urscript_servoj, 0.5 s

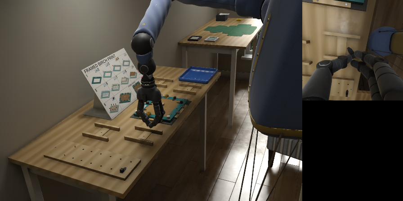R joints 98 33 -117 124 -67 -7 7, 581 -117 95, -1 1 -100, -99 14 1, 0, tips 0 -13 176, 15 14 178, -15 5 176. Torso joints 817. Base. Camera 228 1042 773, 26 -87 -43, -96 -26 -6
servoj([1.7092, 0.5693, -2.0436, 2.1638, -1.1666, -0.1169, 0.1141])
rq_move(255)
set_thumb([0.000, -0.013, 0.176])
set_index([0.015, 0.014, 0.178])
set_middle([-0.015, 0.005, 0.176])
set_torso([0.817])
set_base([0.000, 0.000, 0.0000])

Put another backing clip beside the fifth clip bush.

servoj([1.7737, 0.8458, -2.1470, 2.2590, -1.1537, -0.1509, -0.5508])
set_thumb([0.000, -0.008, 0.175])
set_index([0.015, 0.007, 0.176])
set_middle([-0.015, 0.004, 0.176])
set_torso([0.816])
set_base([0.000, 0.000, -0.0002])
